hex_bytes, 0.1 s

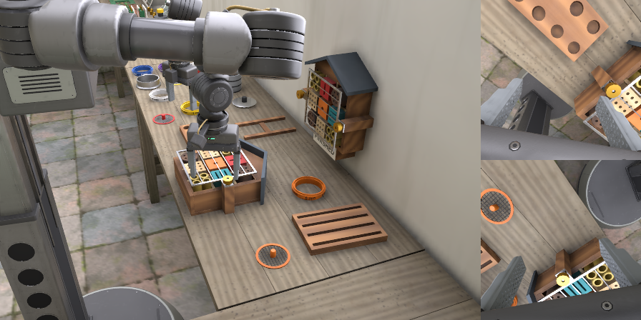R -62 586 860, 0 100 0, -100 0 8, 90. L -182 586 1254, 0 100 0, 76 0 -65, 90. Base. Camera 1585, 0 54 84, 100 0 0

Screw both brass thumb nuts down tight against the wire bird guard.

done
